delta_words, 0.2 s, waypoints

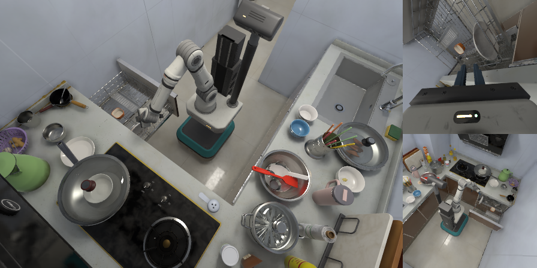R -357 1035 550, -53 78 32, 20 48 -85, 16. Base. Camera 1857, 3 92 40, 100 -3 0

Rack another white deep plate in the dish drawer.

R left 5 up 33 near 5 tipnear 10 cw 10 tipright 2 B500500500
